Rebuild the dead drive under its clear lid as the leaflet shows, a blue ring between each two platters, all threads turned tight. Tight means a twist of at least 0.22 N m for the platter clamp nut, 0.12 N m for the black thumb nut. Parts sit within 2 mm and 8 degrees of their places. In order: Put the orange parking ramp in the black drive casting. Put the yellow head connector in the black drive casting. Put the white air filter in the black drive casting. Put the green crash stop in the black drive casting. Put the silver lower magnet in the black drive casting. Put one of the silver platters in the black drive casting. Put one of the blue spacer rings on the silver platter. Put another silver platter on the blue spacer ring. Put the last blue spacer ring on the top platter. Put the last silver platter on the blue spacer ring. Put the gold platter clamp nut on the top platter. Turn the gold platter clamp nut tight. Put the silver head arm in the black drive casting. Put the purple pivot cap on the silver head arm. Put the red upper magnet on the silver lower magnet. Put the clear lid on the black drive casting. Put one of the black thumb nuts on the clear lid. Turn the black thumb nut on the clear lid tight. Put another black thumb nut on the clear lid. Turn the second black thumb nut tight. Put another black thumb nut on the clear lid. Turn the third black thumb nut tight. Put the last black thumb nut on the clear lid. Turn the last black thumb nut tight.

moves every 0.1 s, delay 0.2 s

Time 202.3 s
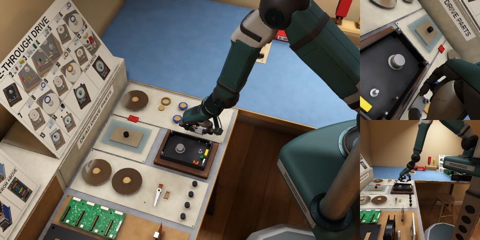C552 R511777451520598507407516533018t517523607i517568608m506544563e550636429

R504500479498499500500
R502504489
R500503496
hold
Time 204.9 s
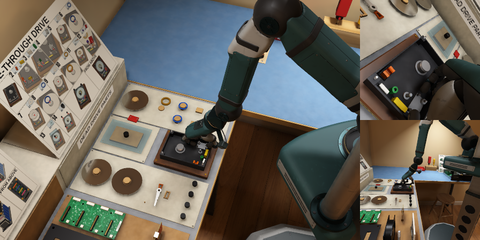C552 R513781442522597506406520528021t517521606i517571608m506544568e547637425

hold
Rm500500502
hold
R499495500t498491505i498511506
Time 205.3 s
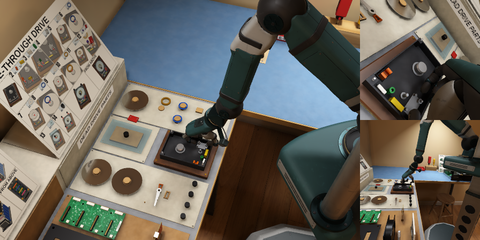C552 R514779442522597506406520528021t517522606i517571608m506543573e548636425

R498489499t499486513i498520516
R493482496501498501500t499477517i499531514
R485477492501496502500t499475511
R475478487501494502500t502481504
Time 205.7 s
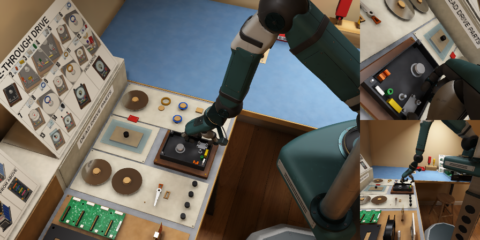C552 R513776442522597506406519528040t516511616i515588621m506543574e549633423

R468485484501492502500t499491500
R465494482502492503500t499497499
R464498481502492504500
R464499480502492504500
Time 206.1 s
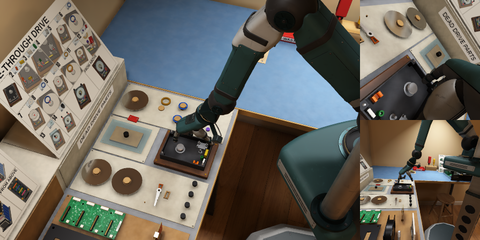C552 R502769437518598510403516519071t516489623i516605624m506543574e549630417

R464500479501492503500
R463500480501493503500
R463500480501493504500
R464500480501493504500
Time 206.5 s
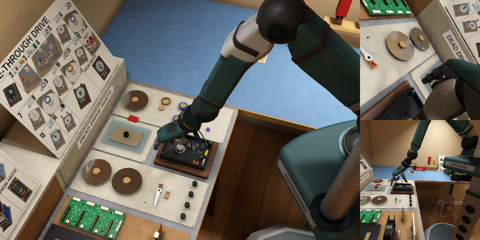C552 R487768430513598514401511509071t515488623i516605624m506543574e544633412

R464500480501494504500
R464500481501494504500
R464501481501494504500
R466505481501495504500
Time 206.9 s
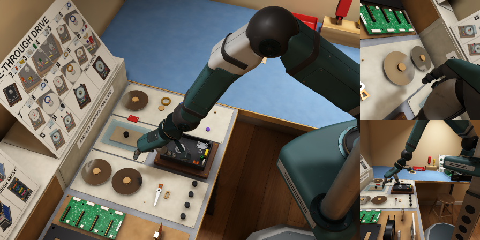C552 R472769422506598516400507500071t515488623i516605624m506543574e539638407

R470510483501495504500
R476515486501496503500
R483518490
R490519494500499502500
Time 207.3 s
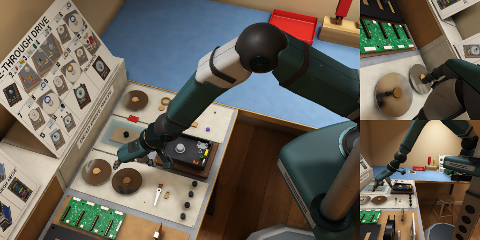C552 R459771416501598518400502493071t515488623i516605624m506543574e534646404

R495519497
R497515498
R499508499
hold
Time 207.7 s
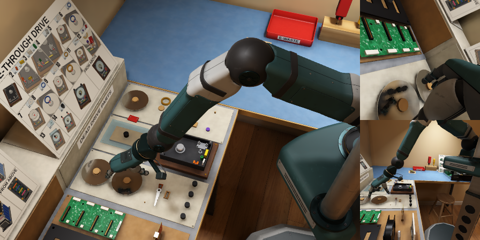C552 R455779414499598518400501491071t515488623i516605624m506543574e530653403

hold
hold
hold
hold
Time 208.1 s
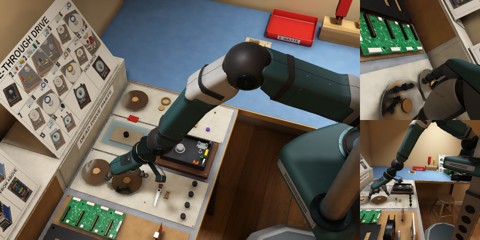C552 R454780413499598518400500491071t515488623i516605624m506543574e530653403

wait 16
R500505500
R500511500
R500514499
R500513499
R501508500
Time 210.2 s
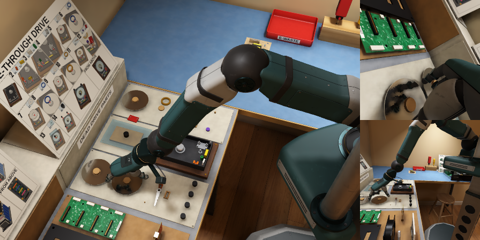C552 R454784413499598518400500491071t515488623i516605624m506543574e529656403

hold
R500500500
hold
hold
hold
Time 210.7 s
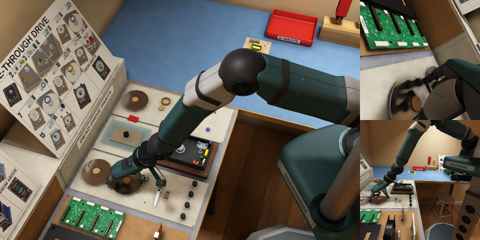C552 R454786413499598518400500491071t515488623i516605624m506543574e528658403

Rt500508502i500490502
hold
Ri500491501
Rt500502501i500497501
Rt500505502i499494501m500500497
hold
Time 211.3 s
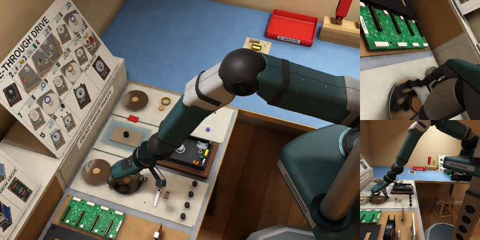C552 R454786413498598518400500491064t515492623i516598625m506543574e528658403

Rt500506502i500494501m500500497
Rm500500497
hold
Rm500500497
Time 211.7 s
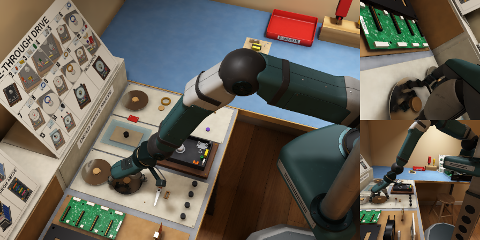C552 R454786413498598518400500491063t515492624i515598625m506544570e528658403

hold
R500499500
R500497500
R500495500
R501494500
R502492501i500494501m500501499
